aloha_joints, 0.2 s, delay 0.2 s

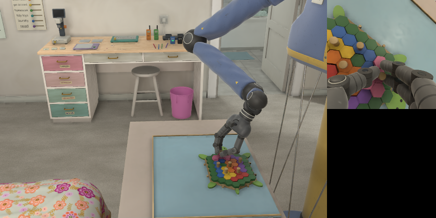R joints 46 40 -118 126 45 -92 136, 460 -129 62, 48 -13 -87, 23 -94 27, 2, tips 0 -14 176, 15 6 176, -15 13 178. Torso joints 869. Camera 1095 912 833, -31 -85 -43, -94 35 -1
[0.806, 0.690, -2.058, 2.207, 0.792, -1.604, 2.380, 0.01, 0.000, -0.014, 0.176, 0.015, 0.006, 0.176, -0.015, 0.013, 0.178, 0.869]

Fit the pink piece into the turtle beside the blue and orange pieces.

[0.785, 0.689, -2.044, 2.188, 0.800, -1.588, 2.366, 0.00, 0.000, -0.011, 0.175, 0.015, 0.006, 0.177, -0.015, 0.008, 0.176, 0.869]
